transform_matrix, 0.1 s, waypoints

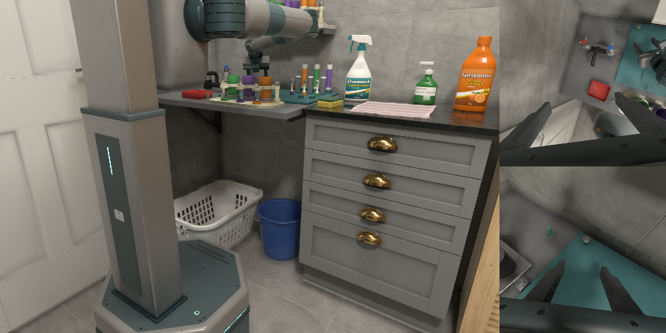R 786 136 924, 60 33 -72, 48 -88 0, 71. L 497 264 1335, 7 31 -95, 42 -87 -25, 128. Base. Camera -654 -836 1093, 76 55 -35, 58 -81 -1
right matrix: 0.636 0.480 0.605 0.786 0.346 -0.877 0.332 0.136 0.690 -0.002 -0.724 0.924; gripper: 0.071
left matrix: 0.904 0.422 0.074 0.497 0.381 -0.871 0.311 0.264 0.196 -0.253 -0.947 1.335; gripper: 0.128
base: 0.000 0.000 0.000

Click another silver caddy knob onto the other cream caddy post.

right matrix: 0.670 0.361 0.648 0.835 0.260 -0.932 0.251 0.168 0.695 0.000 -0.719 0.906
left matrix: 0.904 0.422 0.074 0.497 0.381 -0.871 0.311 0.264 0.195 -0.253 -0.947 1.334
base: -0.001 0.000 -0.001
